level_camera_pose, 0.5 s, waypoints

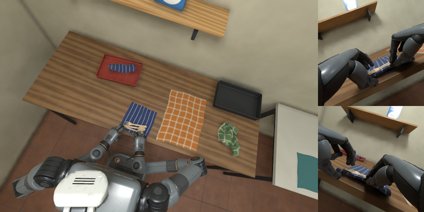R -37 1106 175, -21 75 63, 22 -59 77, 0, tips 15 38 125, 24 50 125, 6 50 125, -14 42 56. L -125 1103 192, 49 77 40, -26 57 -78, 40, tips 17 -18 124, 26 -75 124, 6 -75 125, -13 -40 67. Base. Camera 1146, 11 94 33, 99 -11 0
R491776294479575563522441577000t500500500i500500500m500500500r500500500 L469776298549577540474557422040t500500500i500500500m500500500r500500500 B500500500

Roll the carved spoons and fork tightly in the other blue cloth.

R491774295476580555523450583000t502513496i499494498m500496498 L470776297556568547477567430040
